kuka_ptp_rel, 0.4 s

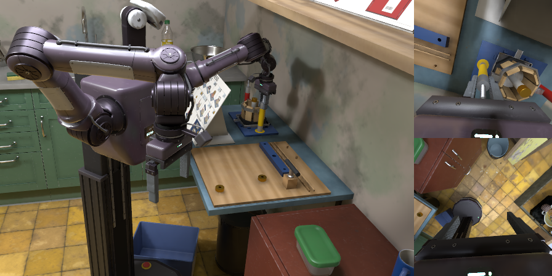R joints -6 143 24 108 -81 54 127, 406 -311 344, 0 0 -100, 0 -100 0, 110. L joints 124 37 94 76 72 31 -150, 229 713 150, 0 0 -100, -84 54 0, 25. Torso joints 725. Base. Camera 826 -917 842, -43 78 -46, 87 50 5

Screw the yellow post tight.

R: PTP_REL {A1 -0.05, A2 0.08, A3 0.13, A4 0.02, A5 0.01, A6 0.04, A7 0.13}
L: PTP_REL {A1 0.04, A2 0.34, A3 0.17, A4 -0.56, A5 0.08, A6 0.39, A7 0.04}
L: GRIP(40.4)
